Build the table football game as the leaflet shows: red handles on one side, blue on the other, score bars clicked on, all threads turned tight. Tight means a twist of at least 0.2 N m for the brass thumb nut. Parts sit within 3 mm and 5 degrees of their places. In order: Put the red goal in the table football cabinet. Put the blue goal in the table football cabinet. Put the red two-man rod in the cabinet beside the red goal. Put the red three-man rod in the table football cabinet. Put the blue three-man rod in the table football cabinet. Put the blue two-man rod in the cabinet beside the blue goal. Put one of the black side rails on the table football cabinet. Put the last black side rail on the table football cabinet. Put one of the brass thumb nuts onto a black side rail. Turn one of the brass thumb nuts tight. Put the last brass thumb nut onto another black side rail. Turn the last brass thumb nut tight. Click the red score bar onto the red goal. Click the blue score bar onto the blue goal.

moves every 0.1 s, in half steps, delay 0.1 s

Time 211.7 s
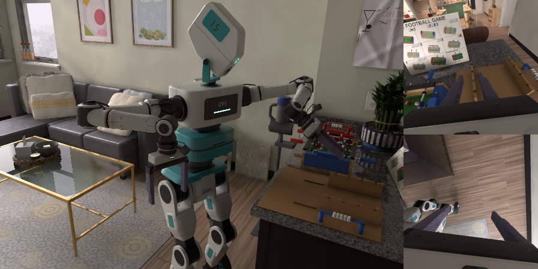C520 R473649492500600500425500434128e401580514 L645625538572557462453501412045e628571631

L463502404e478498399
L464504402e471500405
L464504402
L462504401498504499500
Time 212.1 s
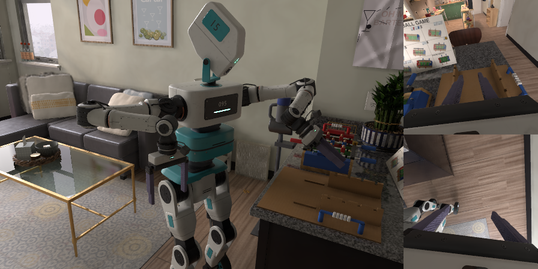C520 R473649492500600500425500434128e401580514 L638625519572558462453501412045e624570613

L462504401
L466504403
L466504403
L464506402
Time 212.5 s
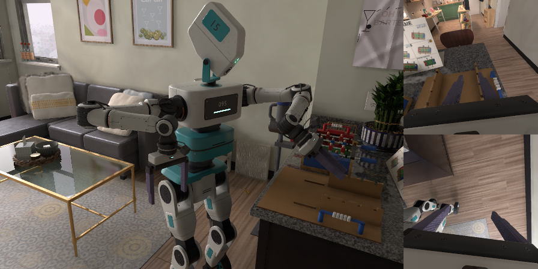C520 R473649492500600500425500434128e401580514 L630627497572557461452501412045e613574593

L466514407
L470528418
L481552444
L491570470
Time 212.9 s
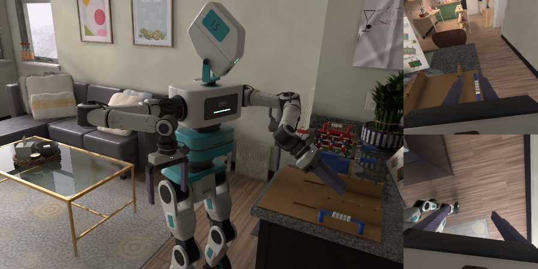C520 R473649492500600500425500434128e401580514 L623632478572558461452500412045e597580577

L498564488
L502548496
L503530499
L502518501
